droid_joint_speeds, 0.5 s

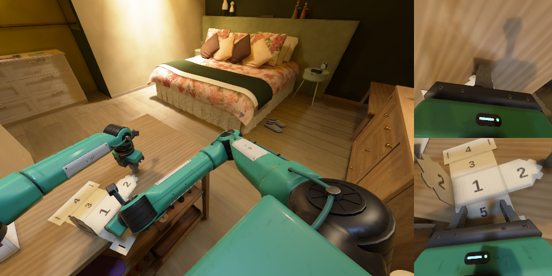R joints 65 26 -94 122 -160 76 76, 510 26 17, 63 31 -72, 44 -90 0, 78. L joints 82 -1 -95 58 -95 80 2, 670 -93 17, 2 -2 -100, -85 -53 0, 0. Torso joints 578. Base. Camera 120 -55 579, 59 -49 -64, -64 -77 0

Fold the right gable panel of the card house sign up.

[0.00, 0.00, 0.00, 0.00, 0.00, 0.00, 0.00, 0.29, 0.05, 0.05, 0.01, 0.09, 0.03, 0.08, 0.04, 1.00, 0.000, 0.000, 0.000, 0.000]
